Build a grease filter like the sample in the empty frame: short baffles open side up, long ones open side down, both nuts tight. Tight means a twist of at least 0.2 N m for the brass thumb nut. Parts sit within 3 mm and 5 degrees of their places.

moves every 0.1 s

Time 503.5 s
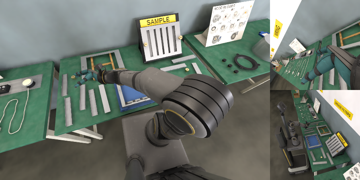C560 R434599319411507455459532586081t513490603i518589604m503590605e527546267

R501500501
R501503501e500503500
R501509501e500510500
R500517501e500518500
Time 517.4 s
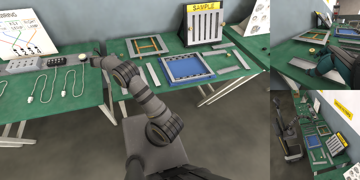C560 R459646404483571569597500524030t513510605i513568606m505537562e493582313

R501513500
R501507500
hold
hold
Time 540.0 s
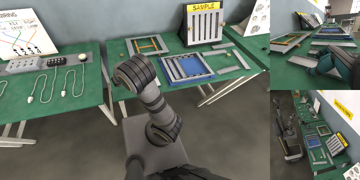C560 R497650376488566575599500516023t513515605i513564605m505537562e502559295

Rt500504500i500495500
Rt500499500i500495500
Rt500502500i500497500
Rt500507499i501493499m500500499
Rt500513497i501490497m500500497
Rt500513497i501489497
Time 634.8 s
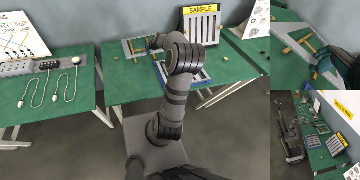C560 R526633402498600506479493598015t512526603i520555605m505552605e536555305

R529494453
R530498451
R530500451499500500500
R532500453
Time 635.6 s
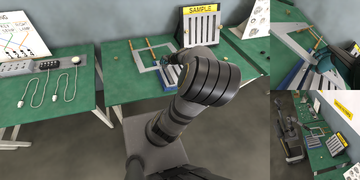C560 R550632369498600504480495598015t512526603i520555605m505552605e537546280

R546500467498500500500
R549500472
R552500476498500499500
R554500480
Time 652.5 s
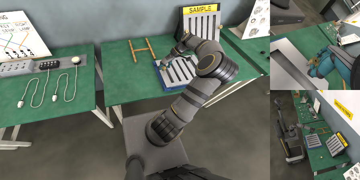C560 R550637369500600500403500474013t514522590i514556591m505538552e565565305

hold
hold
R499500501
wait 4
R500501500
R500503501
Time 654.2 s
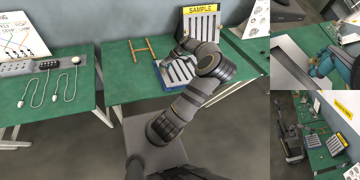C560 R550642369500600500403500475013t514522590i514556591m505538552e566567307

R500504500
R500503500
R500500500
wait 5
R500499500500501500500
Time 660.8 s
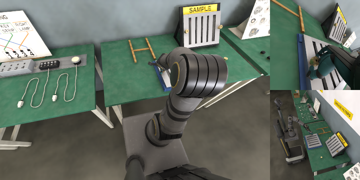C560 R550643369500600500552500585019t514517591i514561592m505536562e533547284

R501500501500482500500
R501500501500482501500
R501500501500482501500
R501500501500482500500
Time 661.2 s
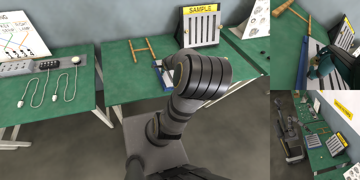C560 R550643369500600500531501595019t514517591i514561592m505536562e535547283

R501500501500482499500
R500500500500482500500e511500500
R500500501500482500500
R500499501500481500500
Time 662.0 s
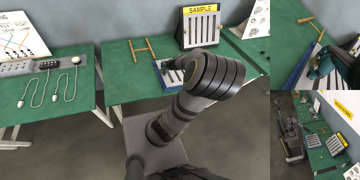C560 R550643369500600499489501599019t514517591i514561592m505536562e542547284

R501499501501450500500
R500499502501441500500
R500500501500438500500
R501501500499438500500
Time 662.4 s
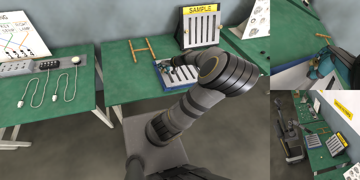C560 R550642369500600501433500574019t514517591i514561592m505536562e557553290

R501501500499438500500
R501501500499438500500
R500501500499438500500
R500501500499438500500
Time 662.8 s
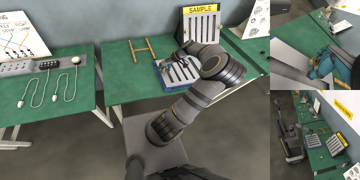C560 R550642369500600501400500494019t514517591i514561592m505536562e566564303

R499501500500438500500
R499500500500438499500
R499500500500443499500
R499500500499462499500
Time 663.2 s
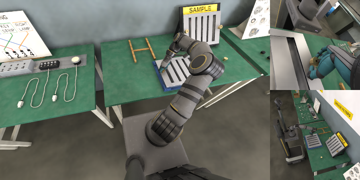C560 R550643369499600501433500426019t514517591i514561592m505536562e565574315

R499500500
hold
hold
R499499501500501499500t500503500i500497500
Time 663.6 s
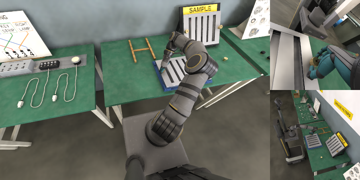C560 R550643369500600500445500416019t514517591i514561592m505536562e563576317

R499499501500502499500t500505500i500495500
R499499501500505499500i500495500
R499500500500510500500t501503500i501495500
R500500500501523500500t500498499i500499499
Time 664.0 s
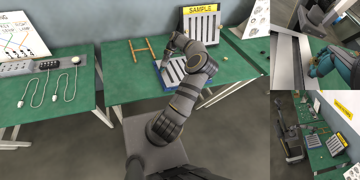C560 R549643369501600500440500420013t514521591i514557592m505536562e563575317

R500500500501536500500t500501498i500496498m500500499
R501500500500548500500t501506498i501493497m500500497
R501499500500555500500t501509497i502492496
R501499500500559501500i501493497m500500497
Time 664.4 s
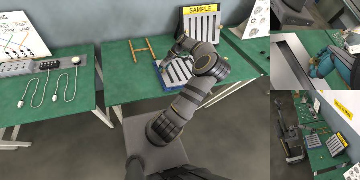C560 R549643369501600500407501462013t514521590i515556591m505536560e566569309

R501499500500561501500t501509497i501491497m500500497
R500499500500561501500
R500499500500561500500m500500497
R500499499500561500500
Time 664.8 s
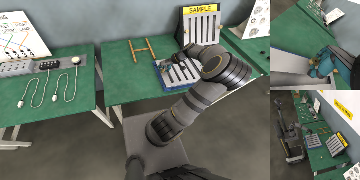C560 R549643369500600500404500528012t514521591i514556592m505536557e562558296

R500499499500560500500
R499500499500560500500m500500498
R499500499500558500500
R499500499500548500500
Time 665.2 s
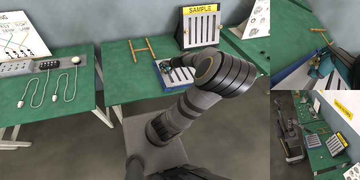C560 R550643369500600499459500591012t513522591i514556592m505537554e548549286

R499500499500536500500
R499500499500528500500t502509497m500501499
R499500499499525499500
R499500499499524499500
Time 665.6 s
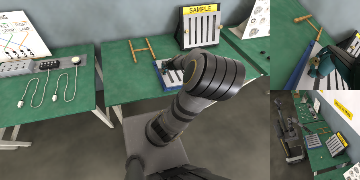C560 R550643369500600499500501600012t514522591i514556592m505537553e540547283

R498500499500521500500
R498500499500519500500
R498500499500518500500
R498500500500519500500
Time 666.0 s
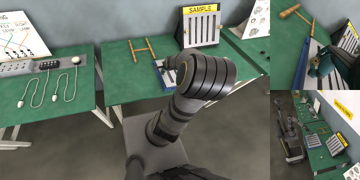C560 R550643369499600499525501597012t513522591i514556592m505537553e536547283

R498500500500519500500
R499500500500519499500
R499500500500527499500
R499500500500541499500e490503514
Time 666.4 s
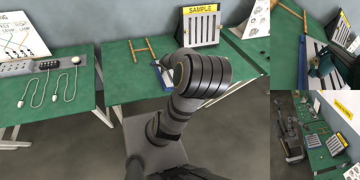C560 R550643369499600500550501586012t514522591i514557592m505537553e535547284

R499500500500554499500
R498499501500559499500i502489495
R498499501500560499500
R498499501500560500500
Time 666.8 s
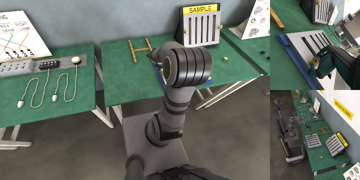C560 R550643369499600500594501533012t514522591i514556592m505537553e530550294

R498499501500561500500
R498499501500561500500
R499499501499560499500
R499499501499560500500
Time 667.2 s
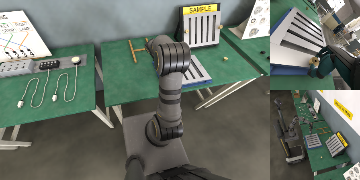C560 R550643368499600501591501458012t514522591i514556592m505537553e527557308

R499499501499560500500
R499499501500560500500
R499499501500547500500
R500499501500526500500
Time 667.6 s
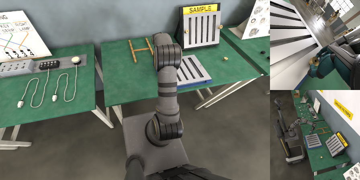C560 R549643368500600501540501408012t514522591i514556592m505537553e529567319

hold
hold
Rt502508497i502490495
R500500501499498500500t501504499i501495498
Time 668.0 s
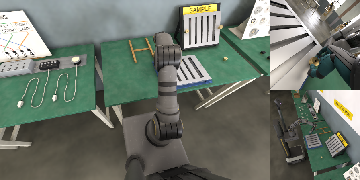C560 R549643369500600501533501405012t514522591i514556592m505537553e530568320

R500500501499495500500t500499500i500500501
R501500501499484500500i500501500
R501500501499470500500t500498500i500502500e497489489
R500500500499456500500t500497500i500502499
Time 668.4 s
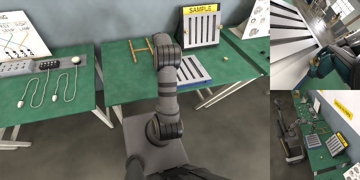C560 R550643369500600500555500417015t514520591i514558592m505537553e529566318

R500500500500446500500t499496500i499503499
R500499499500441500500i499503499
R500499499500439500500m500500502
R501499500500438500500m500500505
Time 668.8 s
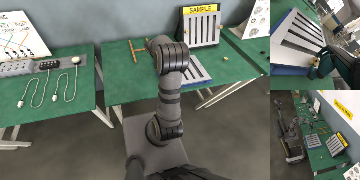C560 R550643369500600500597500476020t513517591i514562592m505537554e527557307

R501500500500439500500
R500500500500439500500m500500505
R500500500500439500500m500500504
R500499500500439500500m500499504
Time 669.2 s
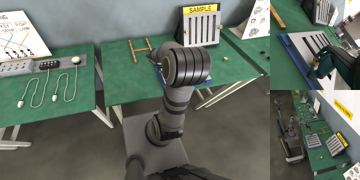C560 R550643369501600499590500544020t513517591i514562591m505537559e530549292

R500499500500442500500
R501499500501455500500
R502500500501470501500
R501500501500480501500
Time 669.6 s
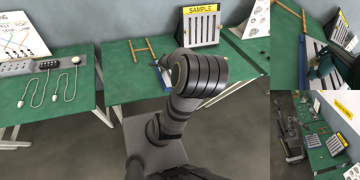C560 R550643369501600500549499587020t513517591i514562591m505536562e534547284

R501500501500483501500
R500500501500484500500
R500500501500484500500
R501500501500483500500
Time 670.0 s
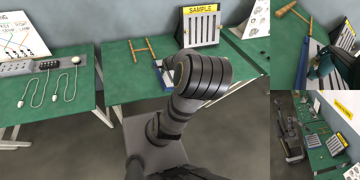C560 R550643369500600500527500596020t513517591i514562591m505536562e535547283

R501500501500483500500
R501500501500482500500
R500500501500482500500e514501500
R500499501500481500500
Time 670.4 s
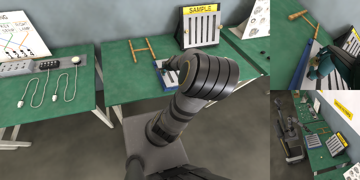C560 R550643369501600500505500600020t513517591i514562591m505536562e538547283

R500499501500481501500
R500499502500481501500
R500499502501479500500
R500500501500466500500
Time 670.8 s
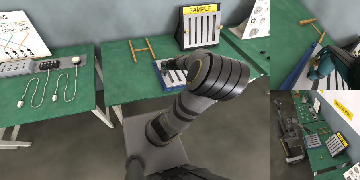C560 R550643369500600500484500599020t513517591i514562591m505536562e543547284

R500500501500452500500
R501500501500442501500
R501500501500439501500
R501501500500438500500
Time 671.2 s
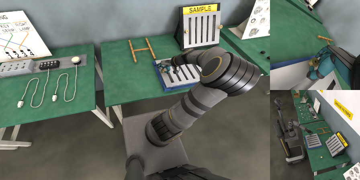C560 R550642370499600501420499560020t513517591i514562591m505536562e557553290

R500501500500439500500
R500501500500439500500
R500501500499439499500
R500501500499439499500
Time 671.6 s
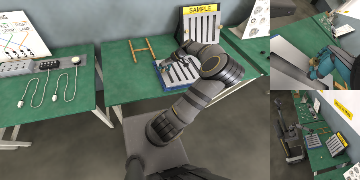C560 R550643369499600501401499485020t513517591i514562591m505536562e567565302

R499500500499439499500
R499500500499439499500
R499500500499443499500
R499500500499461499500
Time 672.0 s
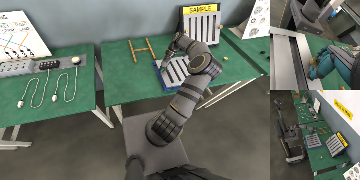C560 R550643369499600500437499422020t513517591i514562591m505536562e565575315

R499499500500481500500
hold
hold
R499500501500500499500
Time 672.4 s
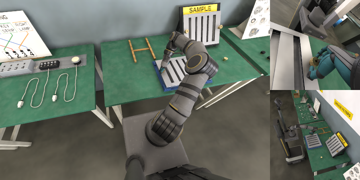C560 R550643369499600500445499417020t513517591i514562591m505536562e563576317

hold
hold
R500500499500501500500t501503500i501497500
R501500499500503500500t501505500i501495500
